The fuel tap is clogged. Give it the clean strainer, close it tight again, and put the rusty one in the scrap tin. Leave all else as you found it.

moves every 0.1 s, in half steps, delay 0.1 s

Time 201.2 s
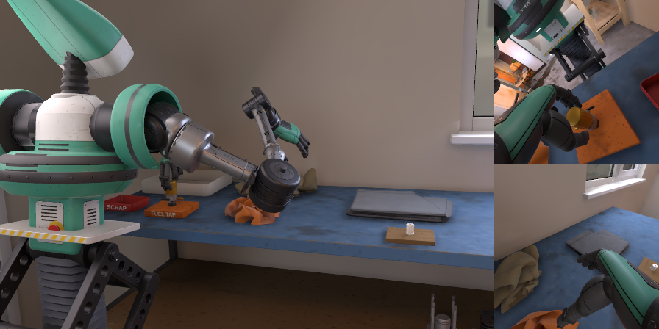C510 R529557611492583555599500514096t515488623i521606624m504606625r487607622l472604602e515559506 L435584633502600498534501594042t515482624i524424626m506425625r490460566l479461560e369526624

L500498500507576501500
L499500501506550503500
L500500503504524501500
hold
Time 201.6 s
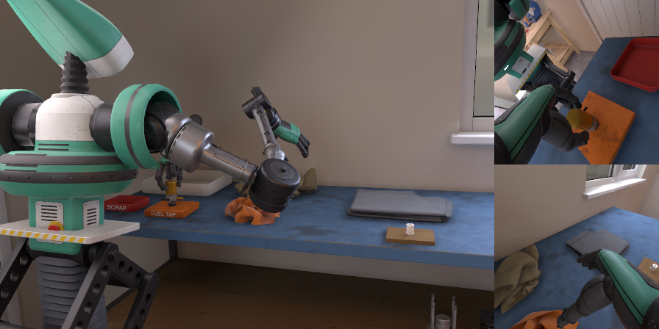C510 R529557610492583555599500514096t515488623i521606624m504606625r487607622l472604602e515559505 L435584633500600499574500567042t515482624i524424626m506425625r490460566l479461560e379523620

hold
hold
Lt500495500i500506500m500505500
hold
Lt500495500i500506500m500505500
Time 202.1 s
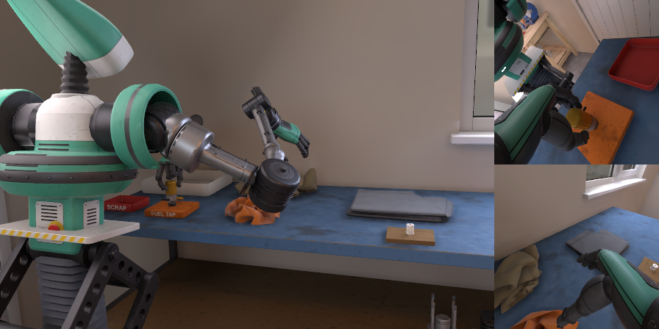C510 R529557611492583555599500515096t515488623i521606624m504606625r487607622l472604602e514559505 L435584633500600500575500566038t515480624i524427626m506426625r490460566l479461560e380523619

Lt500496500i500501500m500499500
Lt500496500
Lt500496500
L500500500t500495500
Lt500495500
Lt500492498i499507499m500505499r500500499l500500499
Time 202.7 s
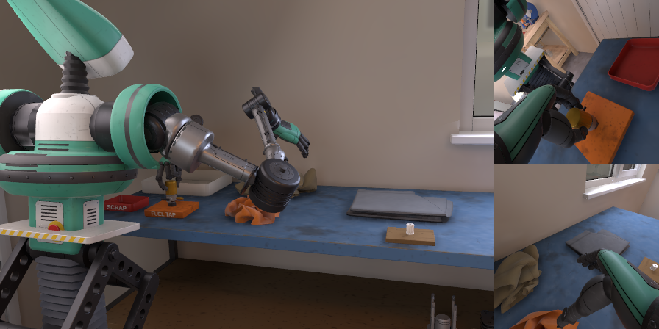C510 R529557611492583555599500515096t515488623i521606624m504606625r487607622l472604602e514559505 L435584633500600500575500566032t515473625i524428626m506426626r490460566l479461560e380523619

Lt501483495i498512497m500509497r500500497l500500498
Lt502475491i498516496m500513496l501500497
Lr500500497
L500498500500492500500t502475491i498516496r500500497l501499497
L500498500500476500500r500500497
L500498500500448500500m500512496r500500497l500500498
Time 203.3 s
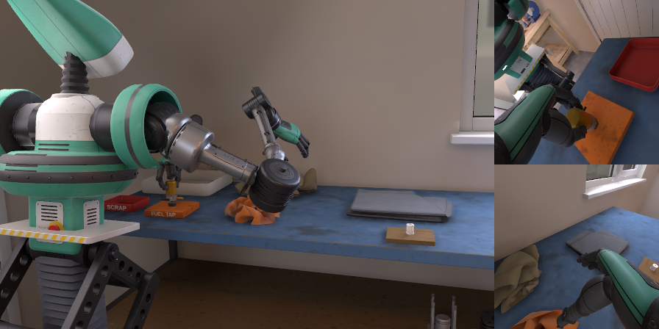C510 R529557611492583555599500515096t515488623i521606624m504606625r487607622l472604602e515559505 L435584633500600500572500570028t515472624i524430626m506428625r490460562l479460555e379523619

L499498501497416500500r500500497l500500498e454506520
L499496501497396500500
L500496503497388500500t504476491r500499497l500499498e409500529
L500494503499386499500
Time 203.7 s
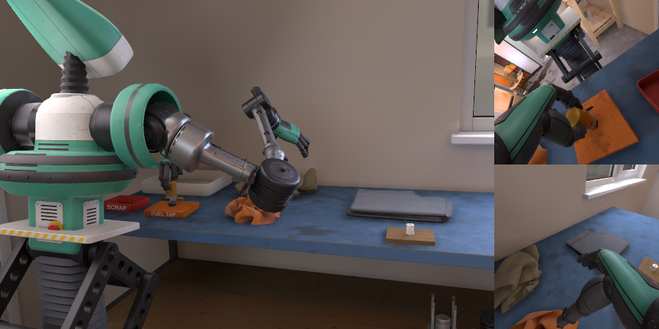C510 R529557611492583555599500515096t515488623i521606624m504606625r487607622l472604602e514558505 L434584633500600501529500596028t514471624i525430626m506428625r490460559l479460553e371525623

L502492504499386499500e386492519
L502492504497388497500r500499499l500499499e387486509
L502492507497388497500e392476500
L503490506500388497500t500477492i497518495r499499499l500499499e402466493
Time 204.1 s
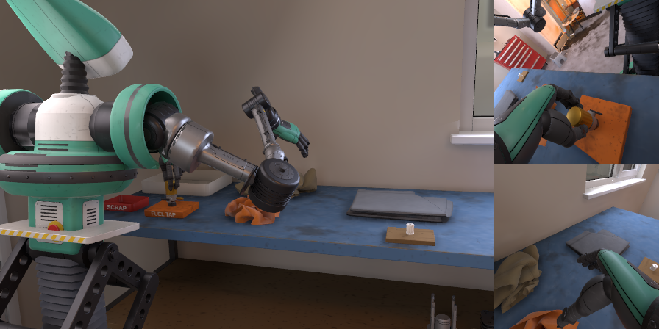C510 R529557610492583555599500515096t515488623i521606624m504606625r487607622l472604602e514559505 L434585632499600500450499587028t517471624i525429626m506428625r490459557l479459552e348524627

L503490506500388497500e419450487
L504490504498398496500e447428483
L506490506498418496500t498476491i497517495m499511497r500498499e480422484
L507490504500434497500
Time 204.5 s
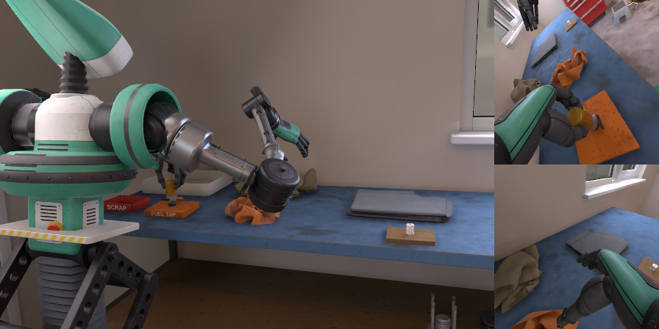C510 R529557610492583555599500515096t515488623i521606624m504606625r487607622l472604602e514559505 L434585632499600499402499519028t518472624i525430626m506429625r490458556l478458551e332514625

L507490504501440499500
L506490503501442499500i497514496m500508497e526422478
L504490501500446500500e519452485
L503492503500446500500e504494498
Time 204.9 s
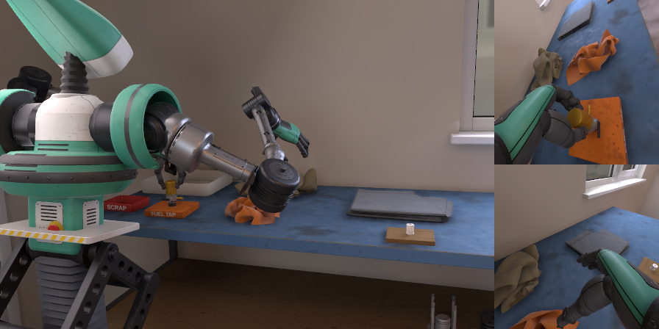C510 R529557610492583555599500514096t515488623i521606624m504606625r487607622l472604602e514559505 L434585632499600499403499475028t515474624i524431626m506430625r490457556l478458551e335498621

L504492504500446500500e500512506
L502492504501434501500e516512507
L502494504501414501500t503473490e543500505
L503494503501396501500
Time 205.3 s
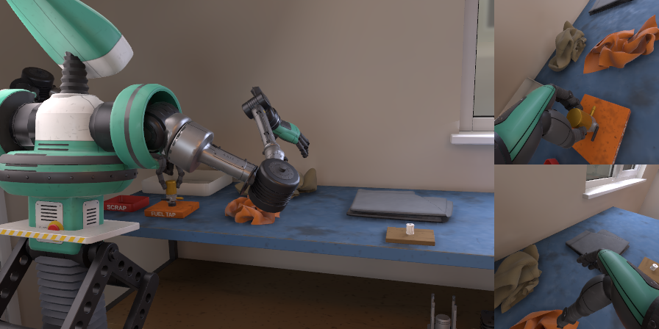C510 R529557611492583555599500514096t515488623i521606624m504606625r487607622l472604602e514559505 L434585632499600499424499435028t514473624i524431626m506429625r490457556l478458551e337498622

L503496503499388501500e588496500
L502496504499386501500
L502496504499386504500e602508492
L500498503499386504500t504474491
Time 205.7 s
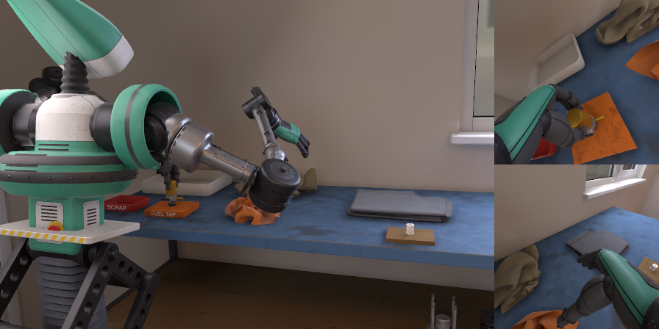C510 R529557610492583555599500514096t515488623i521606624m504606625r487607622l472604602e515559506 L435584632501600499493499400028t514473624i524431626m506429625r490457556l478458551e353499622

L500498503499386504500e590526486
L497498503497386503500
L497498503497386503500t505473490
L499500501497398503500e553536487
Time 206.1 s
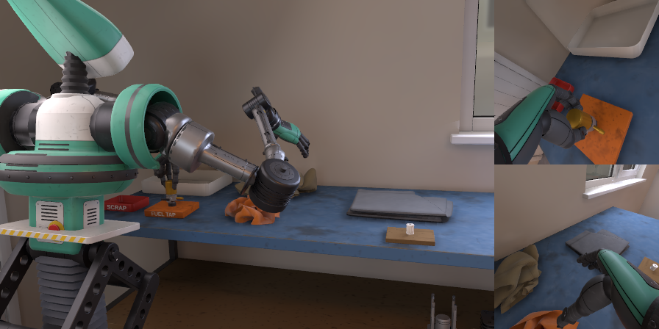C510 R530557611492583555599500514096t515488623i521606624m504606625r487607622l472604602e514559505 L435584633501600501568500427028t514473624i524431625m506430625r490457556l478458551e371504620

L499500501497422503500
L497498500497450500500
L497500500497476500500
hold
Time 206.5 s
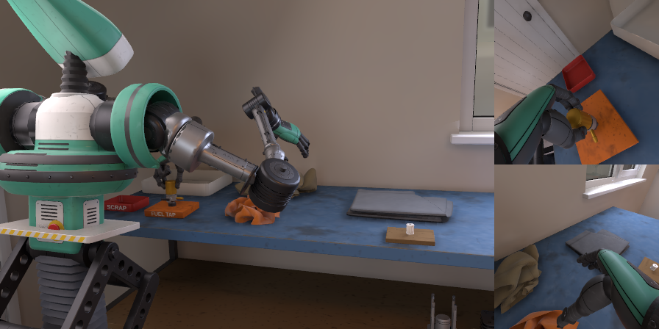C510 R529558611492583555599500514096t515488623i521606624m504606625r487607622l472604602e514558505 L435584633500600500595500469028t515473624i524431626m506429625r490457556l478458551e379510618

hold
hold
Ri499500500m500495500r500499500
Ri497500500m500471496r500482501l500494503
Ri495500500m501446477r501452490l503467506
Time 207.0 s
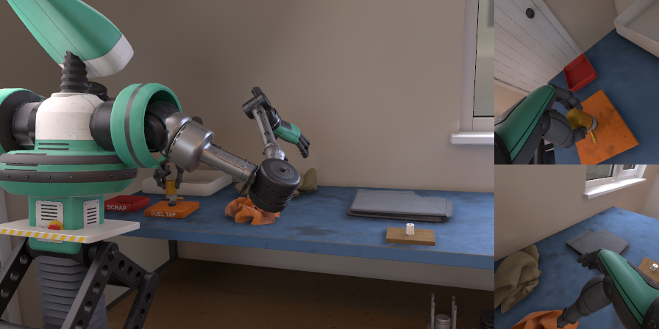C510 R529557611492583555599500515096t515488623i521606624m504603625r488606622l472604602e514558505 L435584633500600500595500470028t515473624i524431625m506429625r490457556l478458551e379511618

Ri495500500m502447460r502438461l507440489
Rm502469455r502456449l507443460
Rl502471455
Rr501498481l500495470
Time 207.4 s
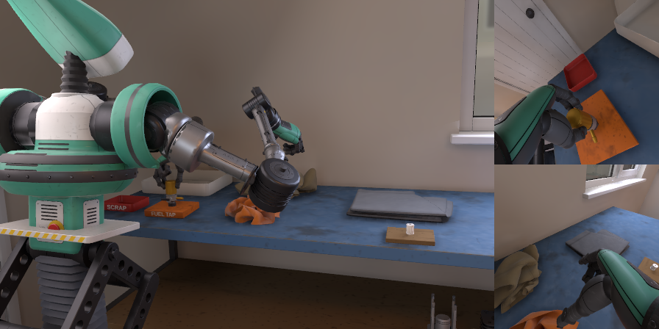C510 R529557611492583555599500514072t515488623i515605624m506544581r489541579l478538580e514558505 L435584633500600500595500470028t515473624i524431625m506429625r490457556l478458551e379511618

Rl500502489
Rr500500495l501500496
hold
Rt500505502i500489502r500500499 Lt502485496i499508498m500505499
Rt500510502i500484502 L499498499500504500500t500499500i500501500m500501500
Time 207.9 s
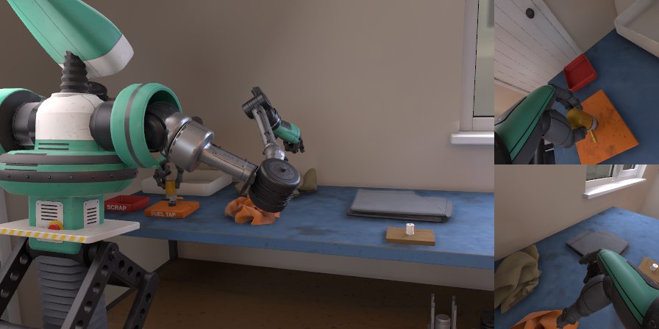C510 R529557611492583555599500515072t515488623i515605624m506544575r490540566l479539560e514558505 L435584633500600500595500470028t515473624i524431625m506429625r490457556l478458551e379511618

Rt500511501i500484501 L499498499500506500500t500501500i500499500m500499500
Rt500512500i500489500 L499500499501508499500t500501500i500498500m500498500
Rt500510500i500489500 L500500500501518499500t500501500i500498500m500497500
Rt500511500i500490500 L500498500500536500500t500502500i500497500m500497500
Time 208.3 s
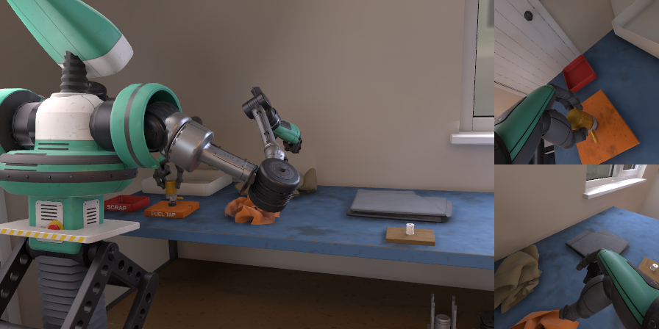C510 R529557611492583555599500515050t515500625i515587625m506544575r490540566l479539560e514558505 L435584633500600500594500467032t515476624i525429626m506428625r490457556l478458551e379510618

Rt500511500i500496500 L499498499500560500500t500507500i499495500m500495500r500501502l500501501e476474505
Rt500510500i500497500 L499498499501586499500r500502506l501502505
Rt500505500i501491499m500500499r500500499l500500499 L499498499503604497500m501499501r500501504l500501504e445462511
Rt500498500i500498500r500500499l500500499 L499496499503610497500t500501500r500503504l500501503
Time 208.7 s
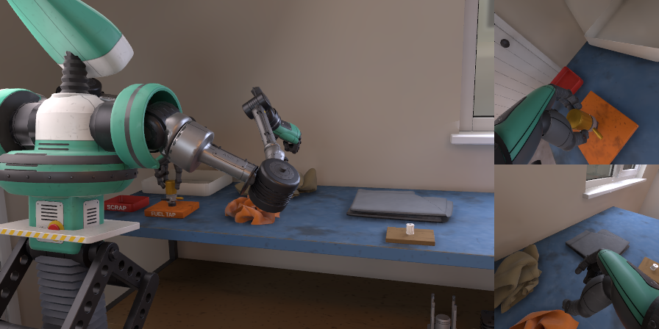C510 R529558611492583555599500515033t515513625i515579626m506544575r490540566l479539560e514558505 L435584633500600500573500432042t515481625i524425626m506423625r490458558l478459552e374506619

Rt500501500r500501500l501500500 L499496499503610497500m500502500r500502504l501502503e420468512
Rr500500501l500500501 L499498499503610497500l501502503e414474509
L499498499503610497500
L497496500503610497500r500500502l500500501e402492504
